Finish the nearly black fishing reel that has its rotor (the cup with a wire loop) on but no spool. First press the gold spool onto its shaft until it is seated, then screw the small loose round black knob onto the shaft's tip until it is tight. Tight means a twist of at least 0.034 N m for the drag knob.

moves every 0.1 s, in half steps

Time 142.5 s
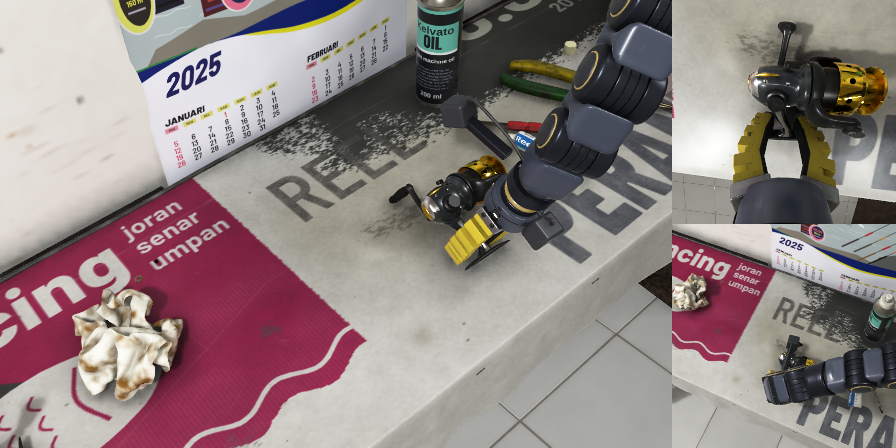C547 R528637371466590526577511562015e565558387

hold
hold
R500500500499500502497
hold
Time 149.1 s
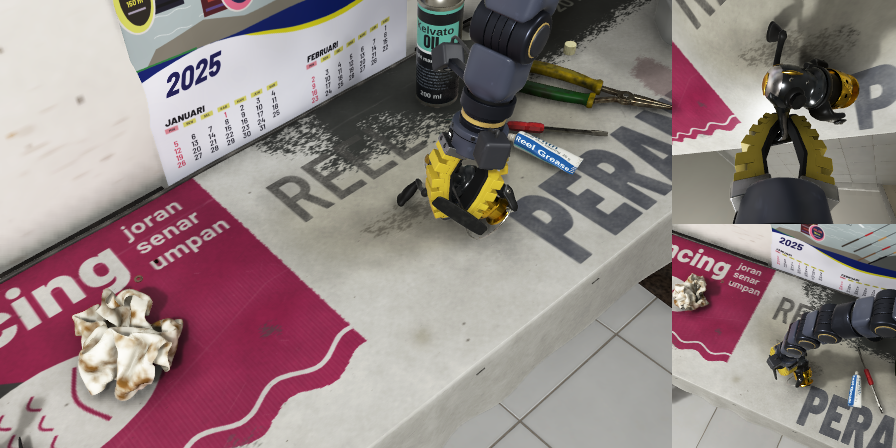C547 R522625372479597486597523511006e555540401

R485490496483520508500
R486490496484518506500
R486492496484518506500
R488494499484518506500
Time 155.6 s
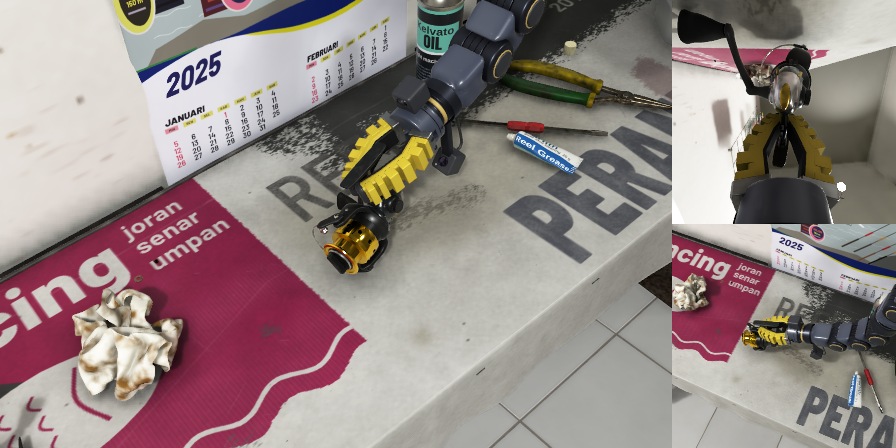C547 R501619374433530432569490428000e547558418

R500500500500500500510
R500500500500500500506
hold
hold
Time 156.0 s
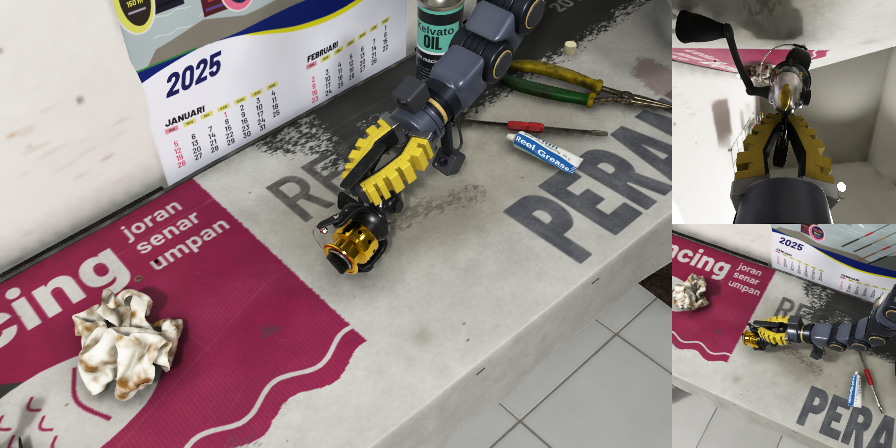C547 R501619374433530432569490428000e547558418

hold
hold
R500500500
hold
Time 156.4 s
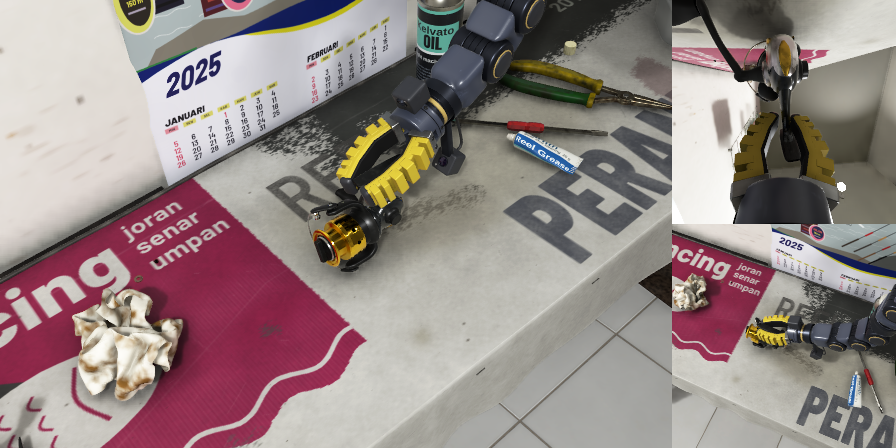C547 R501619374433530432569490428014e547558418

R502498501502498499500
R503498503505496495500
R505496505508492492500
R506496508509492490500
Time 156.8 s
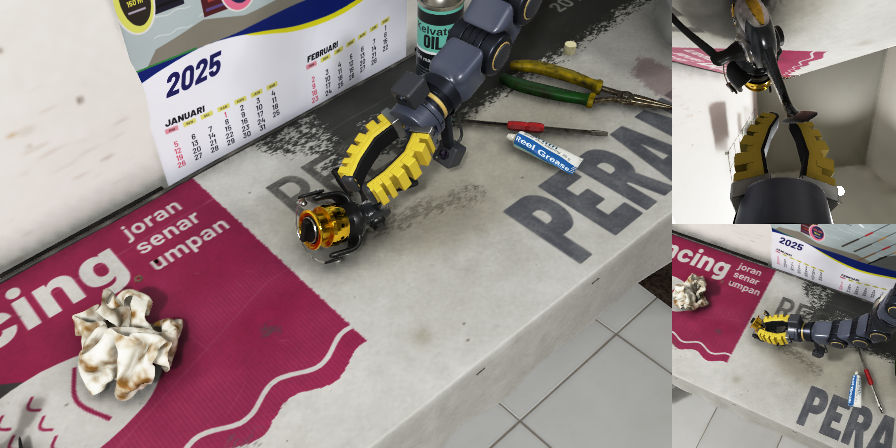C547 R502618374437534431571490430014e546555419

R506498508509492490500
R505500505506494493500
R503500505505496497500
hold
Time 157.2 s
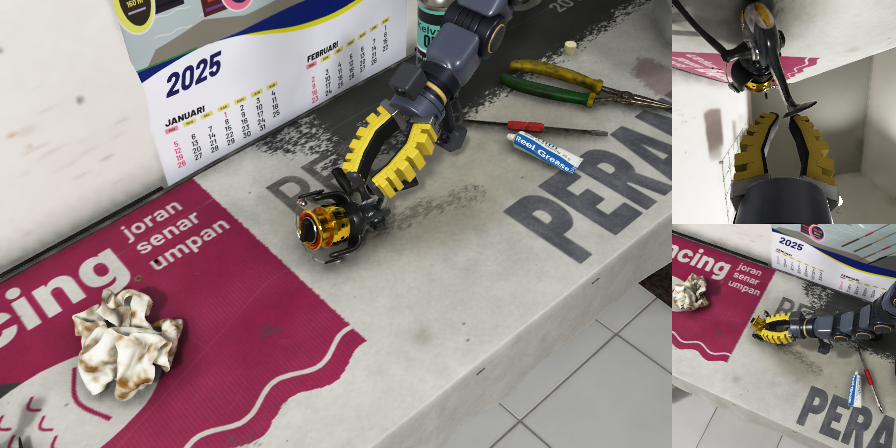C547 R503618376442541430574490433014e546552421

R500498500501500498500
hold
R500500500
R500498500500500500516
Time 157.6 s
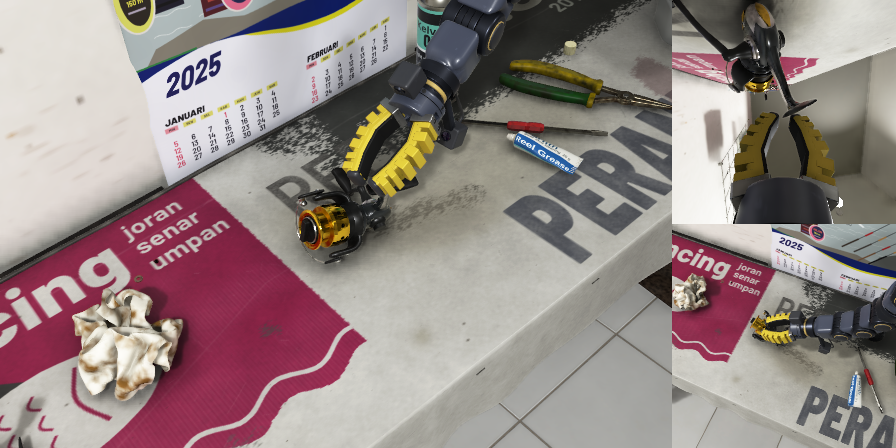C547 R503618376442542430573489433014e546551421

R500494500
R502492501503502503500
R506490500509508506500
R513492497515516512500
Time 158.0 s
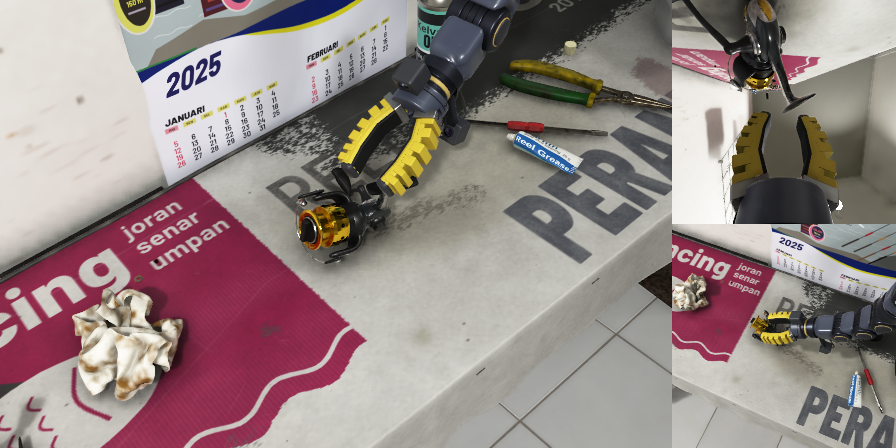C547 R503616376439542433572493431031e548549419

R522496495522522518500
R526502496529528522500
R525506500533530523500
R522510502536530522500
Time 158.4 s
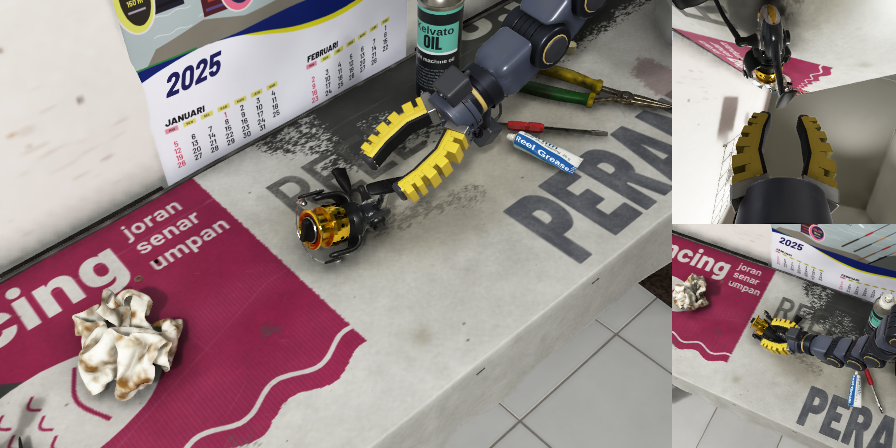C547 R508616375422543455557518420031e561548405

R518514503534530519500
R513514505527526515500
R509508504518518511500
R505504503511510507500
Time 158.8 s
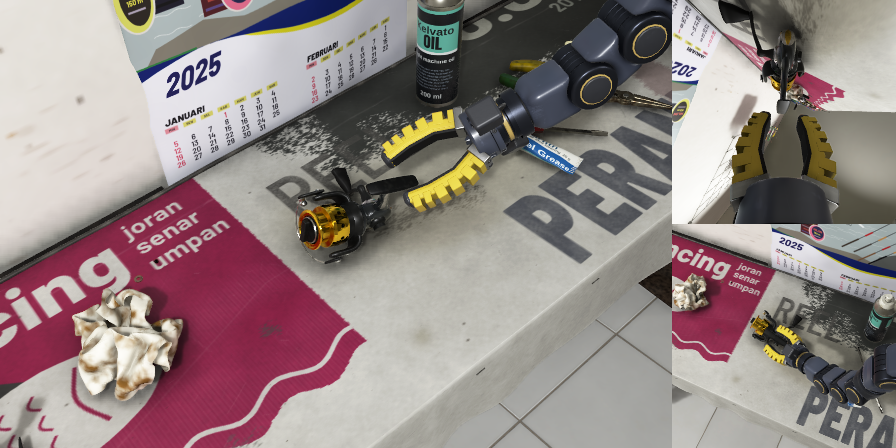C547 R512619376411540478538540417031e571553395

hold
R499500502502502501500
hold
hold
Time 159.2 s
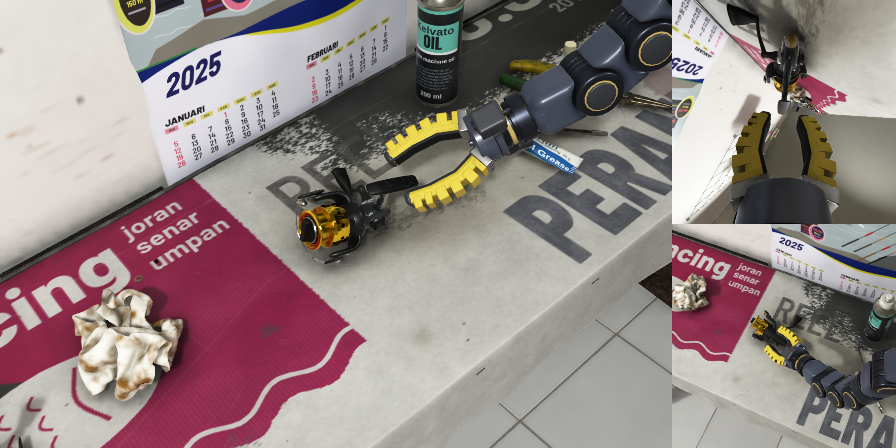C547 R512619376410539481536543417031e571553394

R495508503
R490518506
R485526509
R481530510
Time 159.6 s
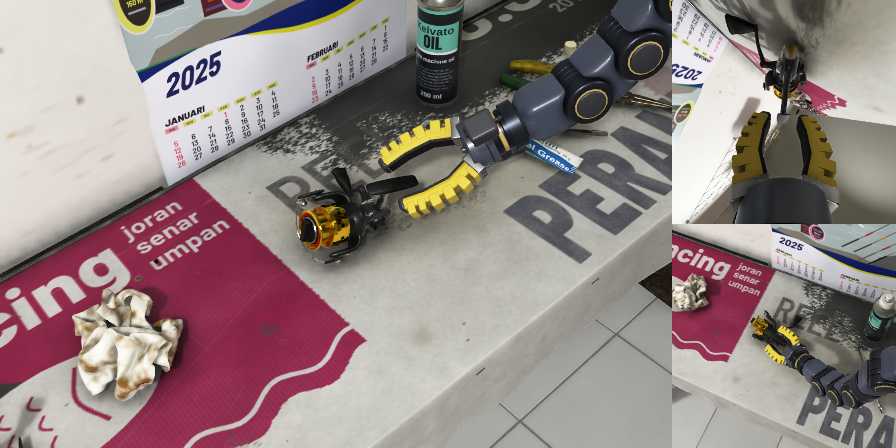C547 R510622377410540482536543417031e569557394

R483526508
R486520507
R491514504
R496508501
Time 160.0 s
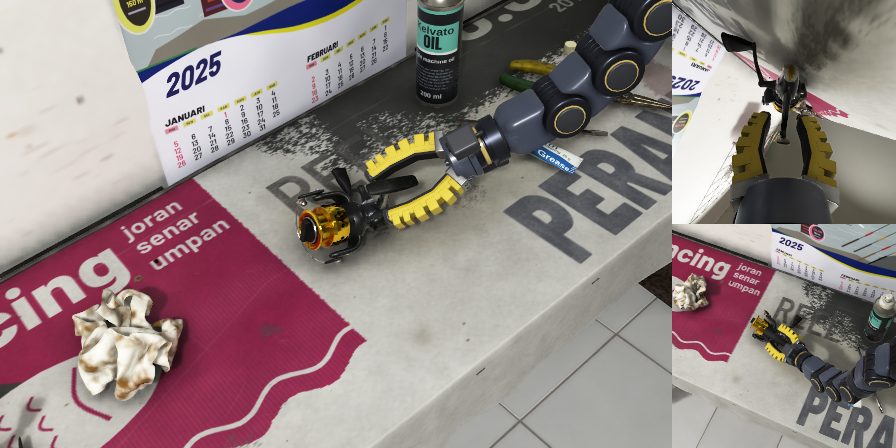C547 R507627378410539481536543417031e566561396

hold
hold
hold
R500500500500500500468
hold
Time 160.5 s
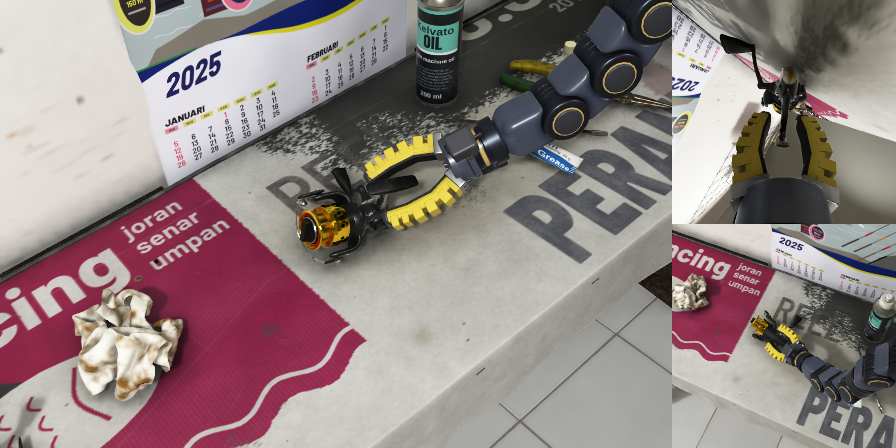C547 R507627378410539481536543417026e566562396

hold
hold
hold
hold
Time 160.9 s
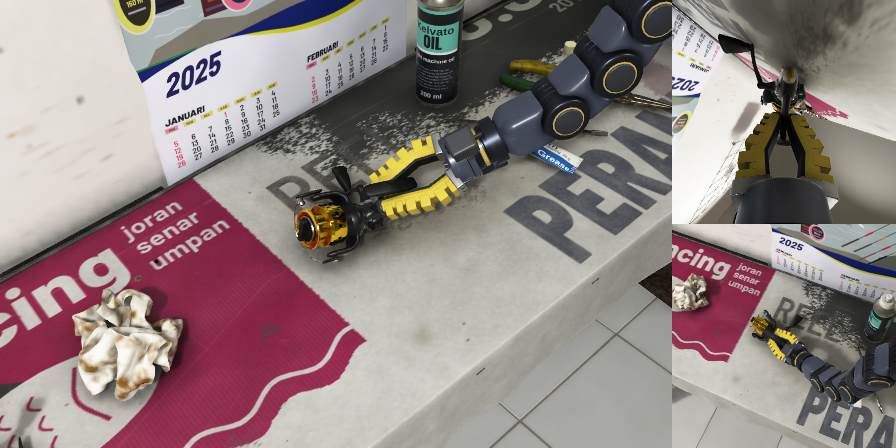C547 R507627378410539481536543417003e566562396

hold
hold
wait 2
R500494500497500495500
R498486499492500490500
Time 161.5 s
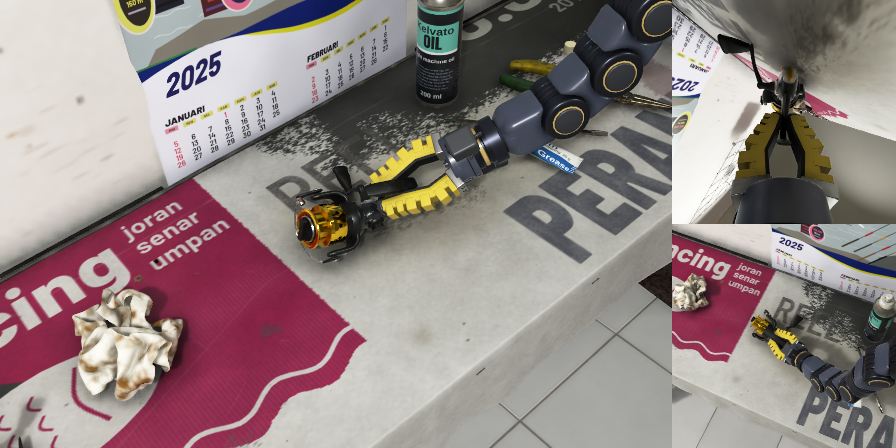C547 R507627378411541481537542417003e566561396

R495476497487500486500
R491472494486502482500
R489470493484502481500
R491474496484504483500
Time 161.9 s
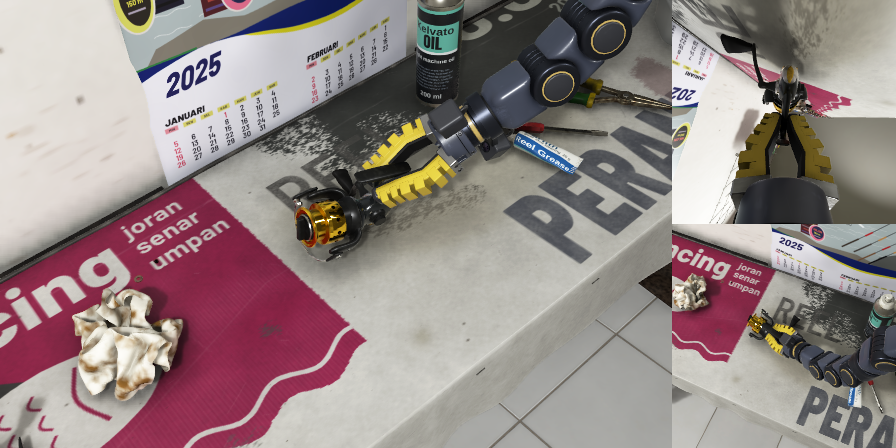C547 R505622377416550477540528413003e563552399

R488480497484504483500
R488482497482504481500
R486482498482506481500
R485488500482508481500
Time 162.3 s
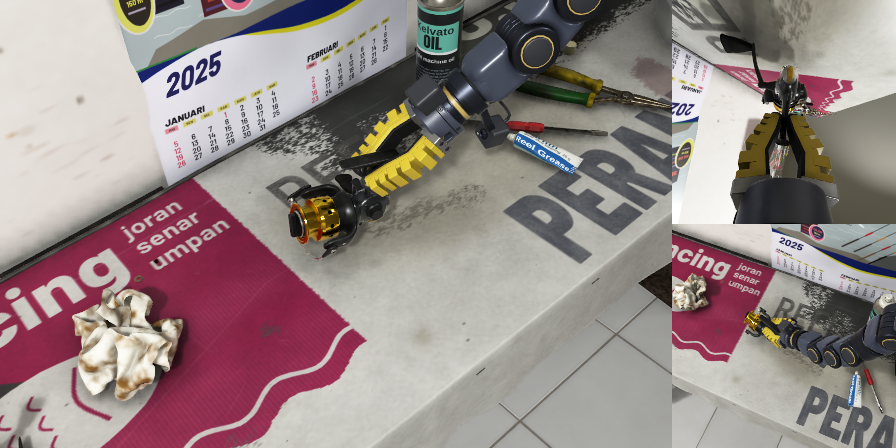C547 R503618377423558473540511409002e559545404

R484492500480510482500
R485494502480510482500
R484494504479510484500
R484496504479510484500
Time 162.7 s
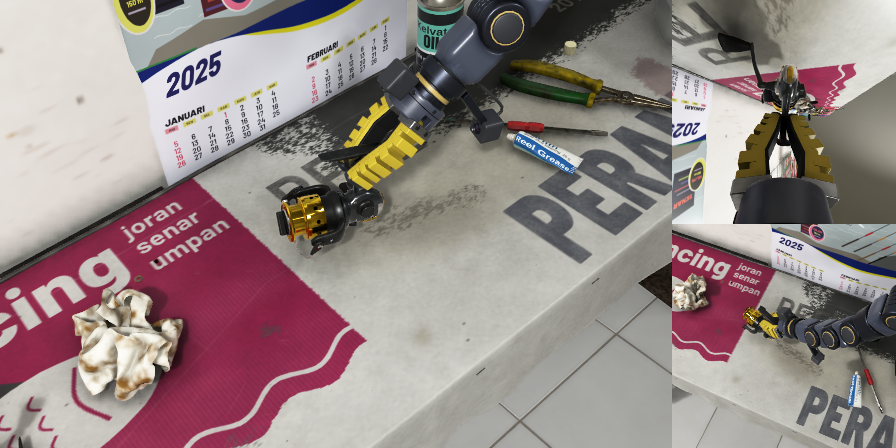C547 R499616378429564470533492406002e554543409

R484496506481512487500
R486496507482512489500
R490498508482512491500
R491500512483512494500
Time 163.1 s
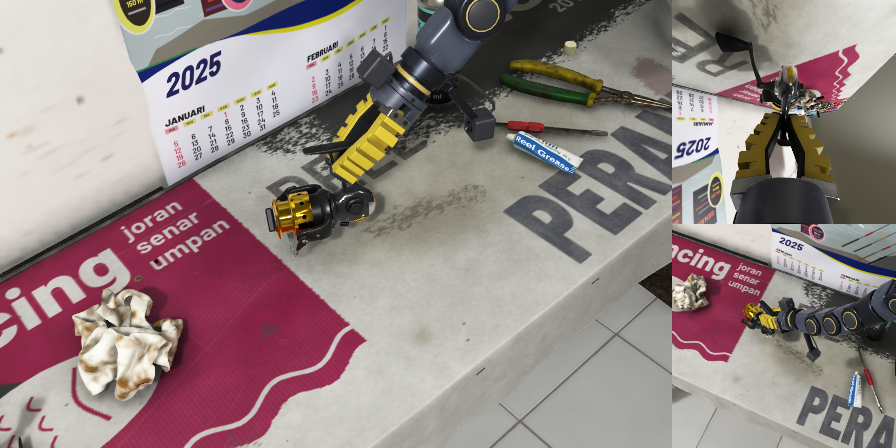C547 R496616379432565466523475406002e550542414

R491502512484512498500
R491502510485512500500
R489502510489510501500
R490502508489510501500
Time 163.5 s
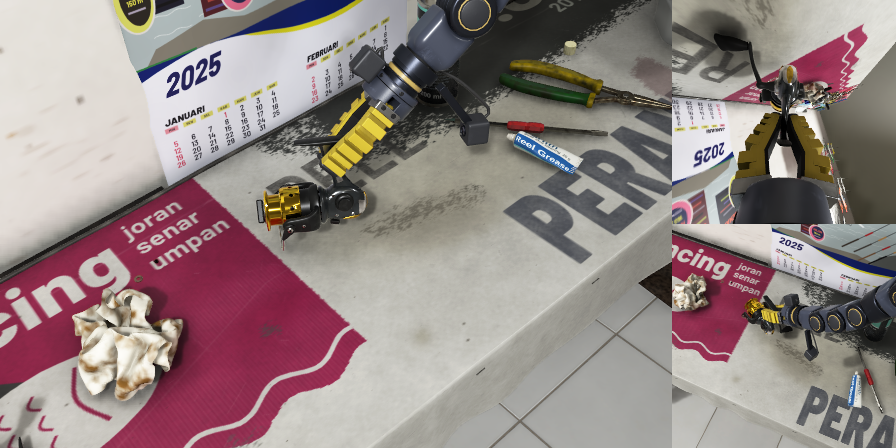C547 R494616381430562466515466407003e548544417

R490502508489510501500
R492502506491508504500
R495504505491506504500
R494504507491508504500
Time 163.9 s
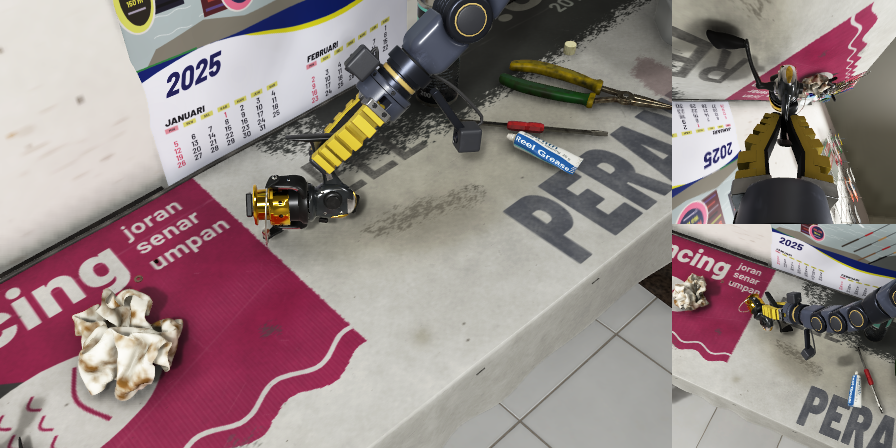C547 R492617383426558465510459409003e548547418

R494504507491508504500
R495502503493506504500
R496500501493504504500
R496502501492504506500
